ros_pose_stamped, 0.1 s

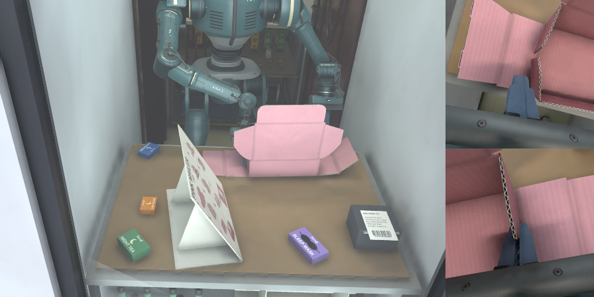R 523 22 830, 49 0 -87, -2 -100 -1, 3. L 466 300 920, 42 -2 -91, -4 -100 1, 0. Base. Camera 1785 -224 1769, -82 10 -57, 10 99 4
right_pose: {position: {x: 0.5226, y: 0.0225, z: 0.8303}, orientation: {x: -0.968, y: 0.009, z: -0.253, w: 0.004}}
right_gripper: {position: 0.0027}
left_pose: {position: {x: 0.4665, y: 0.3002, z: 0.9197}, orientation: {x: 0.977, y: -0.017, z: 0.214, w: 0.007}}
left_gripper: {position: 0.0000}
base: {forward: 0.0000, left: 0.0000, turn_left: 0.000}

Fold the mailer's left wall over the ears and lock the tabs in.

right_pose: {position: {x: 0.5223, y: 0.0179, z: 0.8157}, orientation: {x: -0.966, y: 0.000, z: -0.259, w: 0.002}}
right_gripper: {position: 0.0000}
left_pose: {position: {x: 0.4712, y: 0.2992, z: 0.9193}, orientation: {x: 0.977, y: -0.015, z: 0.212, w: 0.008}}
left_gripper: {position: 0.0005}
base: {forward: 0.0001, left: 0.0000, turn_left: 0.000}
